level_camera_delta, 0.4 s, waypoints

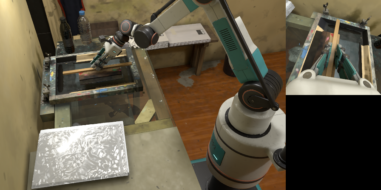R -230 850 1068, -67 72 -16, -22 0 97, 17. Camera 960, 0 71 71, 100 0 0

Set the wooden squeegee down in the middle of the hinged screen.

R467523556500501500483
